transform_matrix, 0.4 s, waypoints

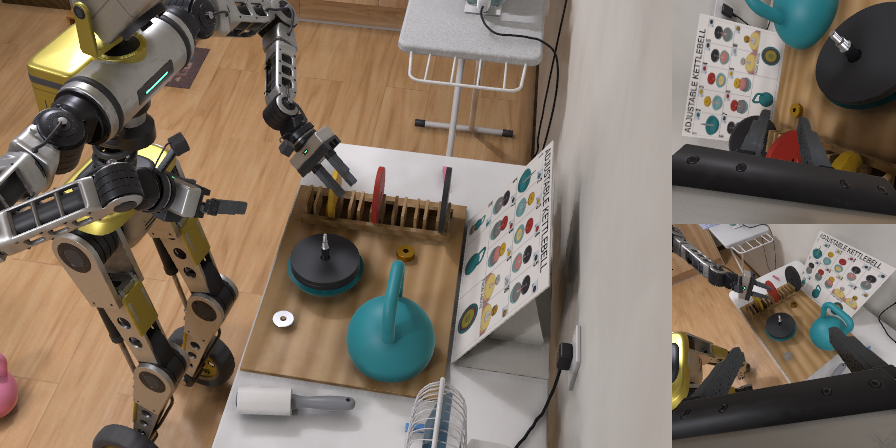R 352 -211 1185, 28 75 -60, 96 -25 13, 110. L 418 187 914, 83 -23 -52, -54 -8 -84, 36. Base. Camera 998 -1165 2204, -29 66 -69, 91 41 0
right matrix: 0.045 0.960 0.276 0.352 0.610 -0.245 0.753 -0.211 0.791 0.135 -0.597 1.185; gripper: 0.110
left matrix: -0.152 -0.544 0.825 0.418 -0.971 -0.075 -0.228 0.187 0.186 -0.836 -0.516 0.914; gripper: 0.036
base: 0.000 0.000 0.000

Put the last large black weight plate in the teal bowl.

right matrix: 0.044 0.960 0.276 0.352 0.610 -0.245 0.753 -0.211 0.791 0.135 -0.597 1.185
left matrix: -0.010 -0.858 0.513 0.499 -0.959 -0.137 -0.248 0.262 0.283 -0.495 -0.822 0.932
